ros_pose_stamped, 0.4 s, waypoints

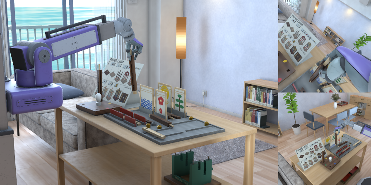R 688 225 1112, 0 15 -99, 94 35 5, 18, tips 15 31 122, 23 63 123, 6 64 123, -8 30 69, -17 31 61. Base. Camera -514 -1709 1399, 53 82 -21, 84 -54 -1
pose: {position: {x: 0.6884, y: 0.2252, z: 1.1117}, orientation: {x: -0.568, y: -0.820, z: -0.061, w: 0.042}}
gripper: {position: 0.0181}
thumb: {thumb_x: 0.0147, thumb_y: 0.0305, thumb_z: 0.1220}
index: {index_x: 0.0234, index_y: 0.0631, index_z: 0.1229}
middle: {middle_x: 0.0058, middle_y: 0.0642, middle_z: 0.1229}
ring: {ring_x: -0.0078, ring_y: 0.0295, ring_z: 0.0689}
little: {little_x: -0.0170, little_y: 0.0307, little_z: 0.0614}
base: {forward: 0.0000, left: 0.0000, turn_left: 0.000}

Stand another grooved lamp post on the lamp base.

pose: {position: {x: 0.6589, y: 0.3494, z: 1.0504}, orientation: {x: -0.683, y: -0.723, z: -0.077, w: 0.073}}
gripper: {position: 0.0036}
thumb: {thumb_x: 0.0155, thumb_y: 0.0374, thumb_z: 0.1200}
index: {index_x: 0.0232, index_y: 0.0610, index_z: 0.1227}
middle: {middle_x: 0.0065, middle_y: 0.0616, middle_z: 0.1218}
ring: {ring_x: -0.0080, ring_y: 0.0296, ring_z: 0.0673}
little: {little_x: -0.0162, little_y: 0.0308, little_z: 0.0626}
base: {forward: 0.0001, left: -0.0001, turn_left: 0.000}
